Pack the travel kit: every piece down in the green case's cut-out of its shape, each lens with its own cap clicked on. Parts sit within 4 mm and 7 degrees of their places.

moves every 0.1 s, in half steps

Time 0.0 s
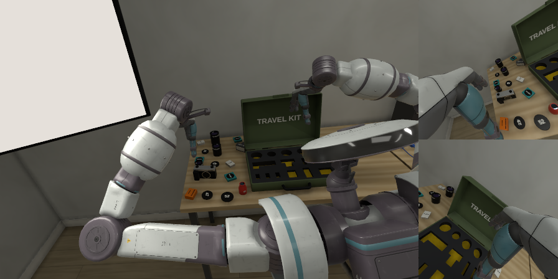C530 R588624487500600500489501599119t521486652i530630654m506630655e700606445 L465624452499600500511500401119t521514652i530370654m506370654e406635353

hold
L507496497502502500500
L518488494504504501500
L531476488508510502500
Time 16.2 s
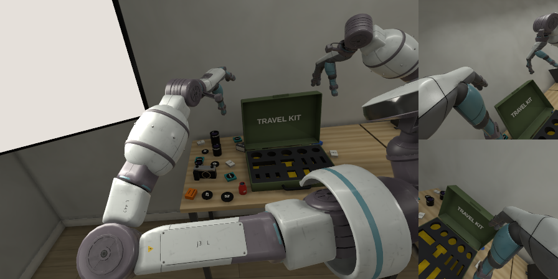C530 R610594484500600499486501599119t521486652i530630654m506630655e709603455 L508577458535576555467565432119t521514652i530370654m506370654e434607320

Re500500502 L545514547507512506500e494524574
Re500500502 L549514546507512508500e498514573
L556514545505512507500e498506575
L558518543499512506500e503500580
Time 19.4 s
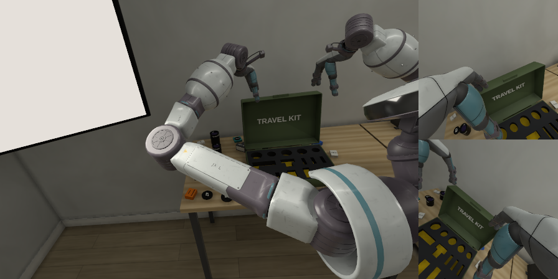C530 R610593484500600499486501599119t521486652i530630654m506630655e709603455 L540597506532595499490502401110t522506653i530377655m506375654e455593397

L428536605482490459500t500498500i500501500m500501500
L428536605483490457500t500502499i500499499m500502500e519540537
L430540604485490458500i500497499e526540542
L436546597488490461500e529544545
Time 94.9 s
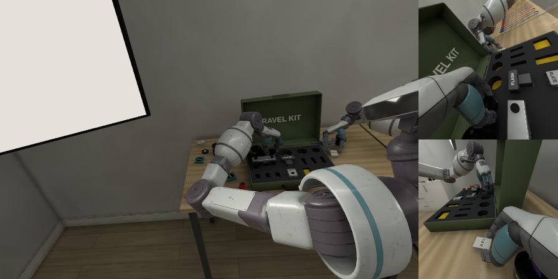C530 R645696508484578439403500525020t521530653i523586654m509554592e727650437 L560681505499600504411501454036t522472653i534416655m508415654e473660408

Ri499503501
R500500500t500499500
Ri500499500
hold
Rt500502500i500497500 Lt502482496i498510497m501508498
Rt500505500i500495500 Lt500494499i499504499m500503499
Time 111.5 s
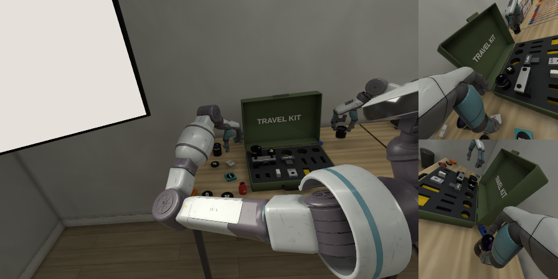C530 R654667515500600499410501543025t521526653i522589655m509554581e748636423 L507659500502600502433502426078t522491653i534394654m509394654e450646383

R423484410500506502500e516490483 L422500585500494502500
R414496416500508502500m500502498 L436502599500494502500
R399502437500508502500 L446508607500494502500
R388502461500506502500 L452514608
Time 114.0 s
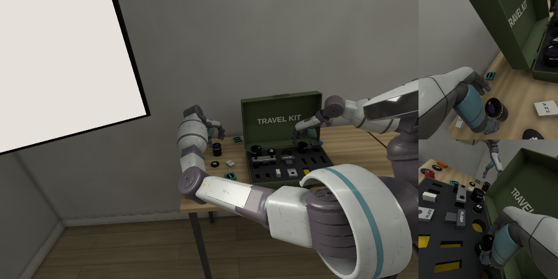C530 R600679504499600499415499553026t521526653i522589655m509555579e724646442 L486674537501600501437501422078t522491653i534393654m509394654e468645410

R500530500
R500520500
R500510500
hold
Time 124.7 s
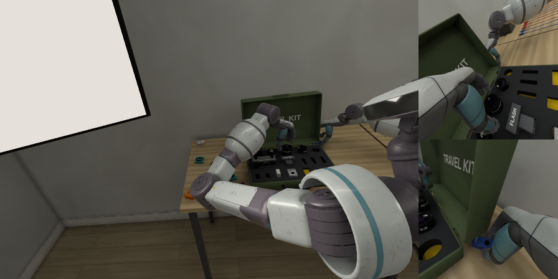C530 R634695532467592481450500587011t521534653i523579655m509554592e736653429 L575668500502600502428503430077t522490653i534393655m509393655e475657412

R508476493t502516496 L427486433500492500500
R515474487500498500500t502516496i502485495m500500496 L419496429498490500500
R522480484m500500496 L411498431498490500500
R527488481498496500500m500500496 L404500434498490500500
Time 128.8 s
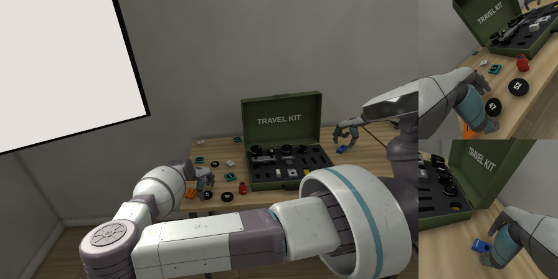C530 R658688512493600495441500581031t521522653i521593655m508554591e756641410 L470689450501600504460504409077t522490653i534393655m509393655e434607319

R493496496511500486500e499494504
R495500497506500491500m500500501
R497502497503500495500m500500501
hold
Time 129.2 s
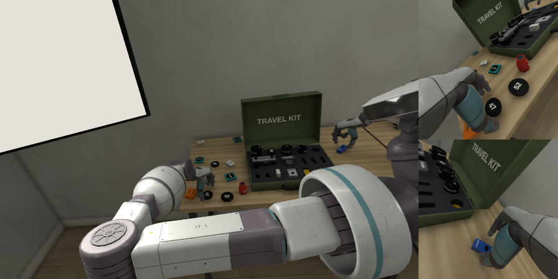C530 R658688511499600500441500581031t521522653i521593655m508554593e756640411 L470689450501600503460504409077t522490653i534393655m509393655e434607319

R500500500
hold
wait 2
R502510498500496500500t500504500i500495500
R502520498500494500500t500505500i501494500
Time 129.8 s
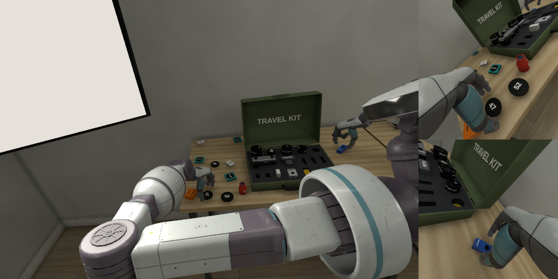C530 R658690511499600499440500580028t521524653i522591655m508554593e756640411 L470689450501600504460504409077t522490653i534393655m509393655e434607319

R502526498t500505500i501494500
R502526500500498500500t500504500i501494500
R502518500t500504500i500494500
R500508500t500504500i500494500
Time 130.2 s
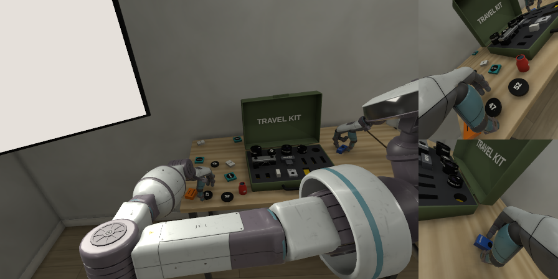C530 R658694511499600499438500579020t521529653i523584655m508554593e756642410 L470689450501600503460504409077t522490653i534393655m509393655e434607319

Rt500504500i501494500
Rt500504500i501494500
R500500500t500504500i501494500
Rt500504500i501494500
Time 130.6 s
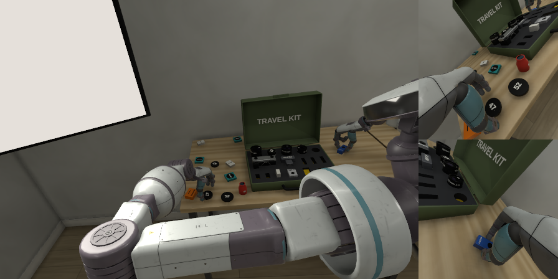C530 R658694511499600499438500579013t521533653i524578655m508554593e756642410 L470689450501600504460504409077t522490653i534393655m509393655e434607319

Rt500503499i500496499
Rt501510497i502489496m500500497
R500492500t501517495i502483494m500499496
R500480500t502519495i503482494
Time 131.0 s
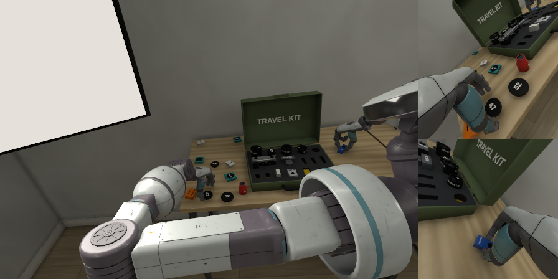C530 R658693511499600499438500579011t521534653i524576655m508554590e756642410 L470689450501600503460504409077t522490653i534393655m509393655e434607319

R498458498t502519495m500500496
R493440494500496500500m500500496
R474432480500490500500m500500496
R449434460498482500500m500500496e492482519
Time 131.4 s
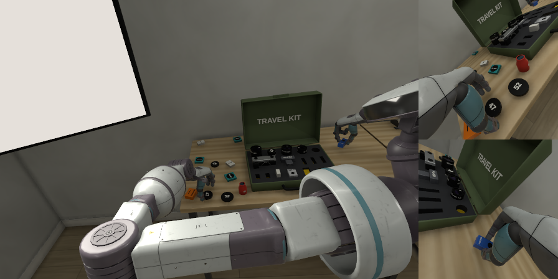C530 R654680508499600500434500575011t521534653i524576655m509554585e756639411 L470689450501600503460504409077t522490653i534393655m509393655e434607319

R426450443498472498500e486486526
R409466431500466500500m500500496
R400484423500464500500
R400494423500462500500m500500497
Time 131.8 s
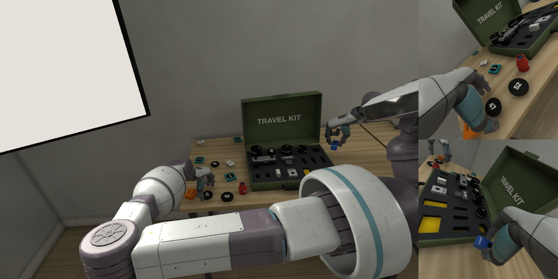C530 R634674493500600500417500557011t521534653i524576655m509554581e752639417 L470689450501600503460504409077t522490653i534393655m509393655e434607319

R400500423498460500500
R400500423498462502500m500501498
R399502421498462502500e451520547
R401504421500462502500e444518549
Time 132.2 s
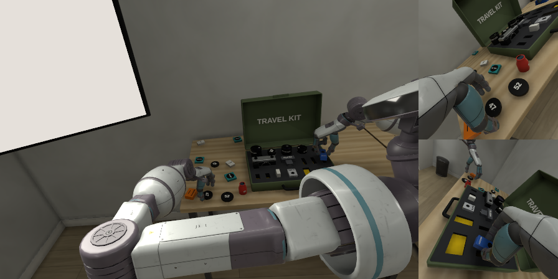C530 R612674476500600500405500530011t521534653i524576655m509555579e742644427 L470689450501600503460503409077t522490653i534393655m509393655e434607319

R407504429500464500500e442520549
R416508435498468500500
R430510446498474502500
R445514459500480502500
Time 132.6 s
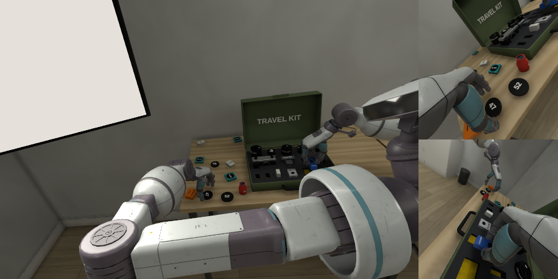C530 R595676462500600500400500508011t521534653i524576655m509555579e729648437 L470689451501600503460503409077t522490653i534393655m509393655e434607319

R469518475500488502500
R486520487
R497514497500498500500
R498508500500498500500
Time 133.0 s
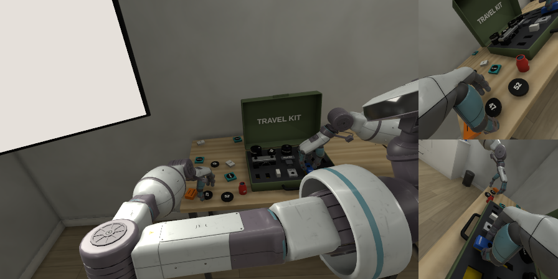C530 R592679460500600500400500504011t521534653i524576655m509555579e726651438 L470689450501600503460504409077t522490653i534393655m509393655e434607319

hold
R500500500
hold
hold
R500504502500506500500t503519495m500501500
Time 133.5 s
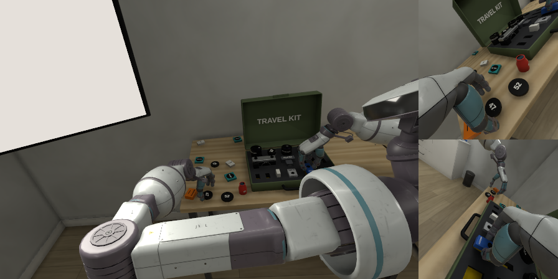C530 R592679460500600499400500504011t521534653i524576655m509555579e726652438 L470689450501600504460504409077t522490653i534393655m509393655e434607319

R497510503498510500500
R497514503498508500500
R498514502
R500512500
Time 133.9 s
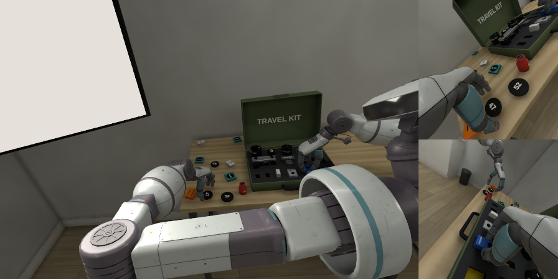C530 R592682461500600499400500509012t521534653i524576655m509556579e725653438 L470689450501600503460504409077t522490653i534393655m509393655e434607319

R500510498
hold
hold
hold
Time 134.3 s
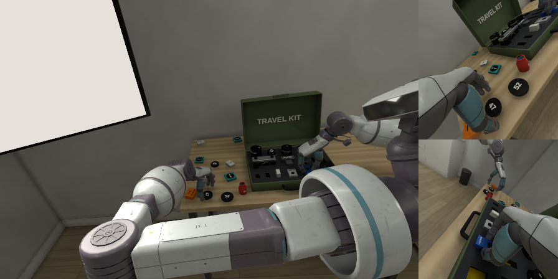C530 R592683460500600499400500509012t521534653i524576655m509556579e726653437 L470689450501600504460504409077t522490653i534393655m509393655e434607319

Rt502509498i501491497 L500510500t500494500i500503500m500504500
R500498500t501500500i500499500 L502520498t500492500i500505500m500505500
Rt500499500i500501500 L502526498m500505500
L502524500500500498500t500495500i500505500m500505500
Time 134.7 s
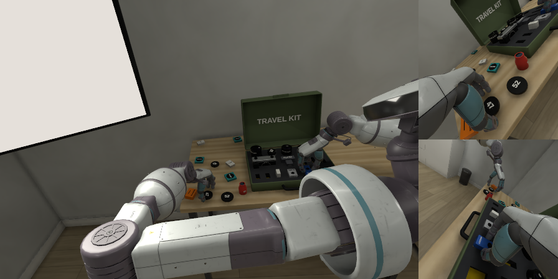C530 R592683460500600499400500509014t522532653i524578655m509556579e726653437 L471692450501600503460504409066t522484653i534397655m509397655e434608319

Rt500499500i500501500 L500518500t500497500i500505500m500505500
L500510500t500497500i500505500m500505500
Rt500495500i500505500m500500501 Lt500497500i500505500m500506500
R500498500t500493500i499510499m500499506 Lt499496500i500505500m500506500
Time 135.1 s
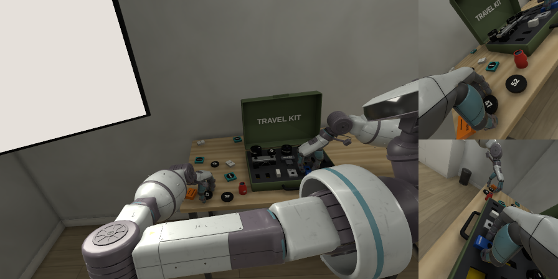C530 R592683460500600499400500509016t521531653i524580655m509556579e726653437 L471694450502600503460504409058t522482653i534403655m509403655e434609320

R502486502t500495500i499508499m500498509 Lt500496500i500505500m500506500
R505472505502498500500t500499500i499505500m500498509 L500504500500500500500t500496500i500506500m500506500
R524462513508494500500t500502500m500500507e519470498 Lt500495500i500506500m500506500
R546460524516490499500m500501505 Li500506500m500506500
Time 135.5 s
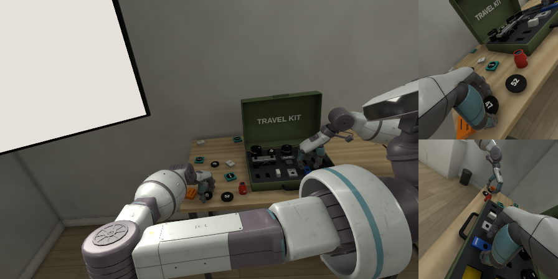C530 R594678462500600501400500507024t521527653i523588655m509554589e727650438 L471694450501600503460503409050t522481653i534410655m509410655e434609320

R568464535525486499500m500500503 Lt499500500i500506500m500500499
R585474543529484500500m500500502 Lt500492499i499503499m500504498
R596478549533482501500 Lt501478496i499509497m500510496
R602482551534480501500e581466428 L500502500t503464492i498514496m500516495
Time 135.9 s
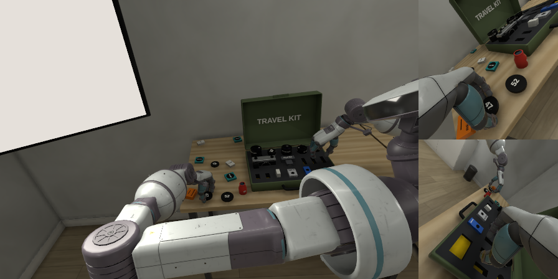C530 R611671472498597523400499495023t522528653i523588655m509554592e742643427 L471694450502600503460503409048t522480653i534413654m509412654e434609320

R605484554534480501500e581466419 L500496502t503461490i498517496m500517495
R605486554534480503500e574466416 L500484502i498517496m499518494
R599492552534480505500e565468416 L500460500i498518496
R590496546531482507500 L504438501
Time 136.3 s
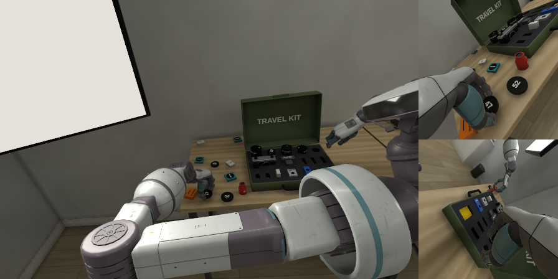C530 R634668484490588546402499479023t522528653i523588655m509554592e758636409 L471690450502600503460504409046t522478653i534412654m508412654e434607319

R575500539525486506500 L511418505
R559506531520490504500 L525410507e501496496
R535516520512494503500 L554416516498498500500e497520512
R516520510506496499500 L582428526
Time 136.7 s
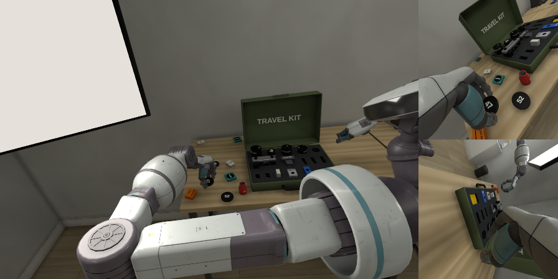C530 R646669491482580557404499471023t522528653i523588655m509554592e765633398 L477672452502600503460504408046t522478653i534412655m508412654e434607319

R505514505 L603452533500498500500
R502508502 L613472535500498500500
L619488536500496500500e503594591
L619496538
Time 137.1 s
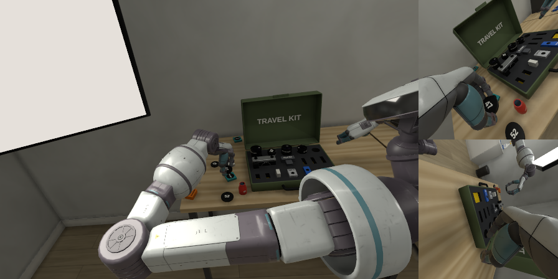C530 R647671492482579558405500470023t522528653i523588655m509554592e765633397 L501664459501600503463503407046t522478653i534412655m508412654e434625335

L620498540500498500500
L617502544
L614502549500498500500
L611500553500496500500e553562630
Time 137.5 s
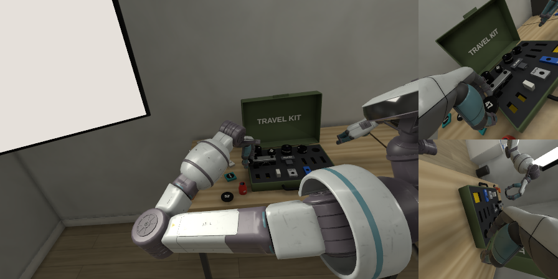C530 R647671492482579558405500470023t522528653i523588655m509554592e765633397 L526664469501600503464503407046t522478653i534412655m508412654e441645362

L610500559e560550628
L607500562502498500500e569544624
L606500566502496500500e574536619
L602500569
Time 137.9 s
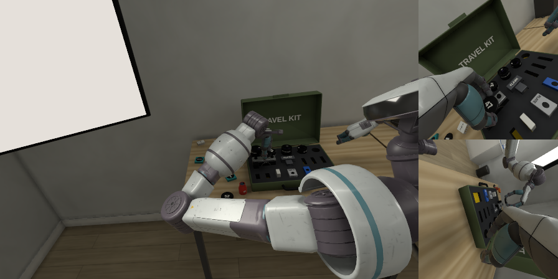C530 R647671492482579558404500470023t522528653i523588655m509554592e765633397 L550664482501600503467503406046t522478653i534412655m508412654e457654390

L599502573502498500500
L595504572502498500500
L585506561502498500500
L571508552502498500500
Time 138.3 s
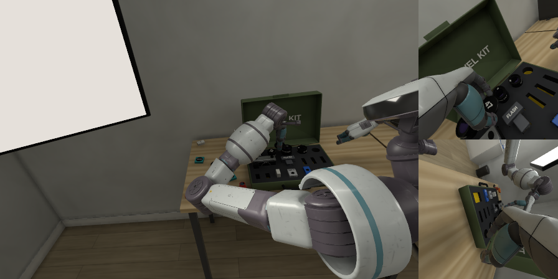C530 R647671492482579558404500470023t522528653i523588655m509554592e765633397 L571665497501600503469503405046t522478653i534412655m508412654e475658411

L553514540502498500500e546504541
L538518531e531504525
L520520519
L508522508
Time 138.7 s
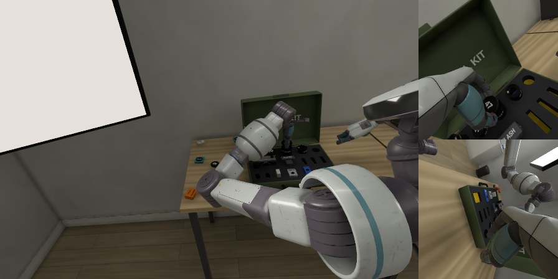C530 R647671492482579558405500470023t522528653i523588655m509554592e765633397 L580668504500600503470503405046t522478653i534412655m508412654e483659418

L502516502
L500508500
hold
L500500500500498500500
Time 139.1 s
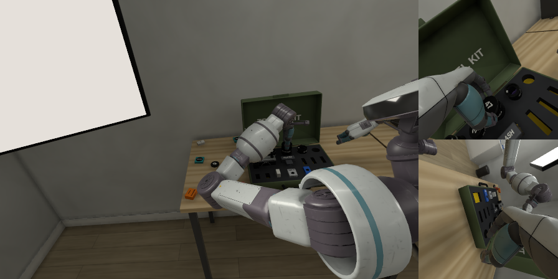C530 R647671492482579558405500470023t522528653i523588655m509554592e765633397 L580670504501600504470504405046t522478653i534412655m508412654e483660417

L500500500
hold
hold
hold
L500504502
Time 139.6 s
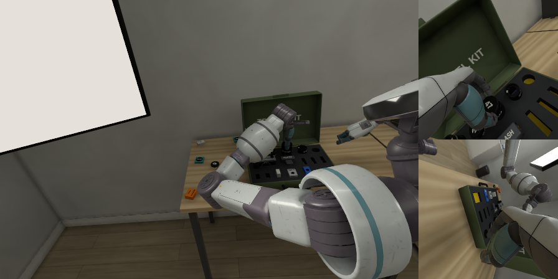C530 R647671492482579558405500470023t522528653i523588655m509554592e765633397 L580670504501600504470504405046t522478653i534412655m508412654e484660417

L499506504
L499508504
L499508504502500498500
L502508502t503463490i497519495m500518494
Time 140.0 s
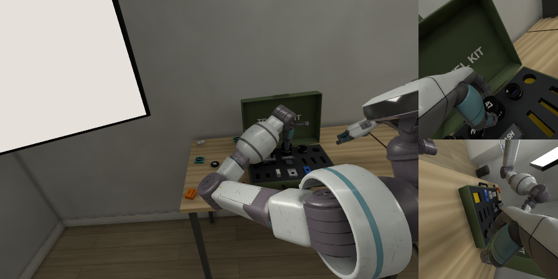C530 R647671492482579558405500470023t522528653i523588655m509554592e765633397 L580672505501600504470505405046t522478653i534412655m508412654e484661417

L500510502
L500518500
L500524500
L500526498
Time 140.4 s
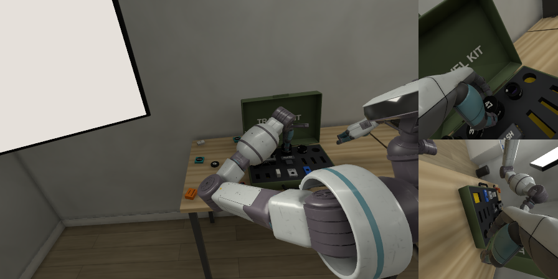C530 R647670491482579558405500470023t522528653i523588655m509554592e765633397 L580673505501600505470505405046t522478653i534412655m509412654e484663416

L500532500
L500532500
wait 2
L500516500
L500504500
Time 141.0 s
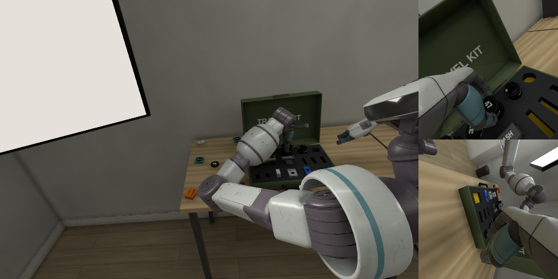C530 R647671491482579558405500470023t522528653i523588655m509554592e765633397 L580674505501600505470505405046t521478653i534412655m509412654e484663416

L500496500
R500500502 L500488500
L500486500
hold
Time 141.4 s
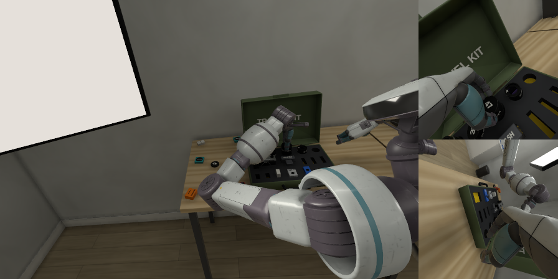C530 R647671492482579558405500470023t522528653i523588655m509554592e765633397 L580672506501600505470505405046t521478653i534412655m509412654e484662417

L500496500
hold
hold
hold
L500504500t501481497i499509498m500510497
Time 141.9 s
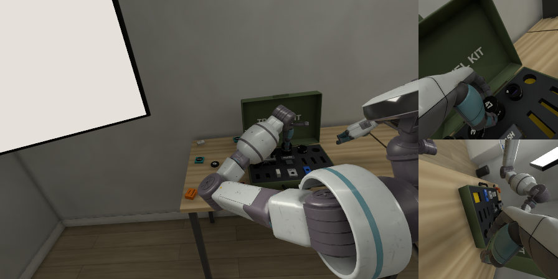C530 R647671492482579558405500470023t522528653i523588655m509554592e765633397 L580672506501600505470505405046t521478653i534412655m509412654e484662417

L500510500t500501500i500501500m500501500e496498499
L500510500i500499500m500499500
hold
Lt500499500i500499500m500499500
Lt500500499i500499500m500499500
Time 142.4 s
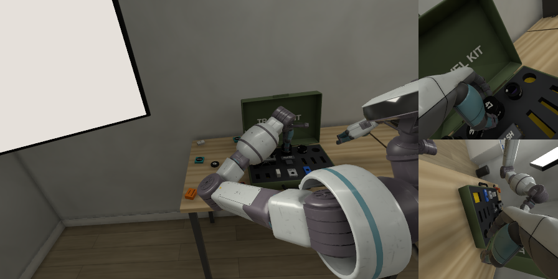C530 R647671492482579558405500470023t522528653i523588655m509554592e765633397 L580673506501600505470505405051t521481653i534411655m509410655e483662416

Lt500503500i500494500m500495500
L500498500t500505500i500490500m500490500
L500484500t500508500i500488500m500488500
L497468497t500508500i500489500m500489500
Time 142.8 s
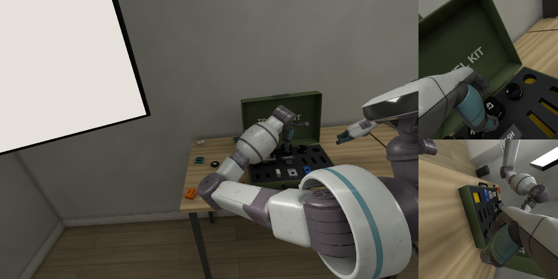C530 R647671492482579558405500470023t522528653i523588655m509554592e765633397 L580671505501600505470505405067t521487653i534400655m509400655e483661417

L486454489t500509500i500490500m500490500
L470448479500502500500t500505500i500493500m500493500
L445460461
L422476444498504500500
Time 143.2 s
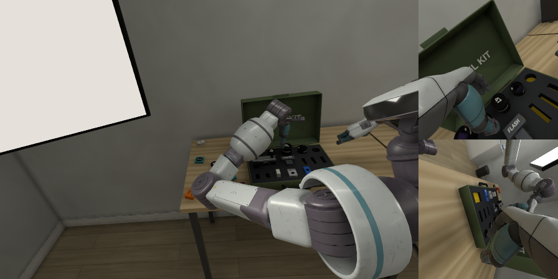C530 R647671492482579558405500470023t522528653i523588655m509554592e765633397 L571662499501600505469505405081t521493653i534392655m509391655e478657414

L406492434e417486421
L401500429498504500500e412484405
L399508427e415484393
L399512427498504500500
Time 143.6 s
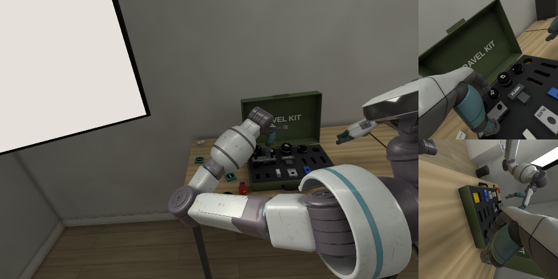C530 R647671492482579558405500470023t522528653i523588655m509554592e765633397 L550662484501600505467505406082t521493653i534391655m509391655e459654394

L399514429
L399514429498504500500
L399514429
L399512429498504502500
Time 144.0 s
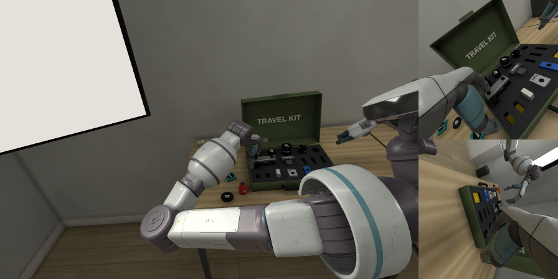C530 R647671492482579558405500470023t522528653i523588655m509554592e765633397 L528665468501600505464505407082t521493653i534391655m509391655e443647366

L401512429e448416362
L405514430498502500500
L406522433498504500500
L408530435
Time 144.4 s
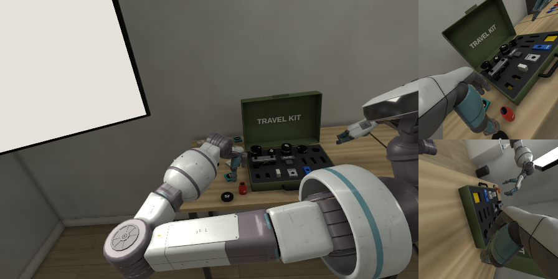C530 R647671492482579558405500470023t522528653i523588655m509554592e765633397 L507669453501600504461504408082t521493653i534391655m509391655e434626335

L416544443500502500500
L431558452
L456566468
L479564485
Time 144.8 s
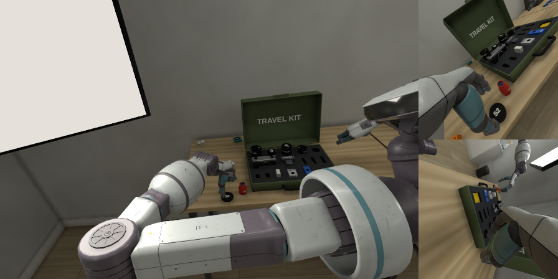C530 R647671492482579558405500470023t522528653i523588655m509554592e765633397 L495682444501600504460504408082t521493653i534391655m509391655e434606318

L493552496
L498534500
L500518500500502500500
hold
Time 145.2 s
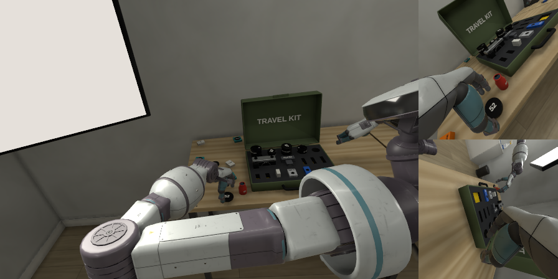C530 R647671492482579558405500470023t522528653i523588655m509554592e765633397 L494688444501600504459504409082t521493653i534391655m509391655e434607319

L500504500
L500502500
hold
hold
L502510500t500495500i500502500m500503500
